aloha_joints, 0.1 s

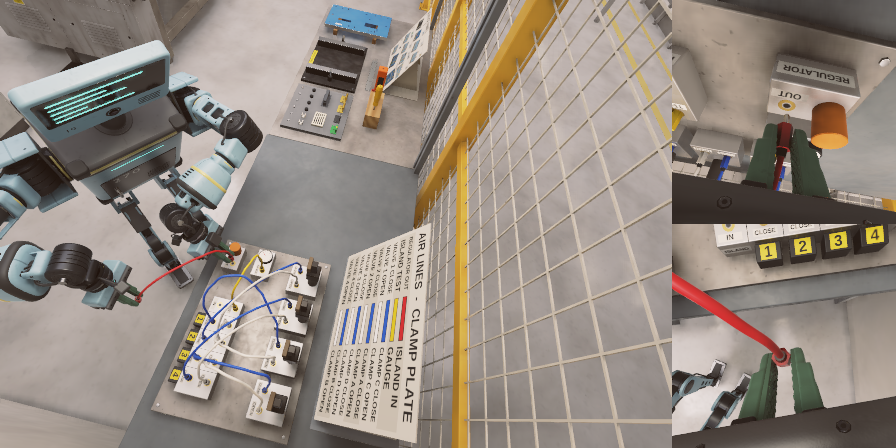R joints 134 53 -88 106 97 -84 16, 538 -237 160, 23 16 -96, 62 -79 1, 15. L joints 141 5 -110 93 78 -87 118, 567 25 98, 49 29 -82, -51 86 0, 15. Torso joints 357. Base. Camera 1045 -120 1062, -30 43 -85, 70 70 11
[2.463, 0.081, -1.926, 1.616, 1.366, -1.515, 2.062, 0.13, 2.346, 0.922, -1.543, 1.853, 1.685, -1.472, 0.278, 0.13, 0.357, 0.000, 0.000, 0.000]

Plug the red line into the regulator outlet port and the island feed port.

[2.460, 0.077, -1.926, 1.610, 1.368, -1.517, 2.064, 0.00, 2.346, 0.922, -1.542, 1.851, 1.685, -1.472, 0.277, 0.00, 0.357, 0.000, 0.000, 0.000]
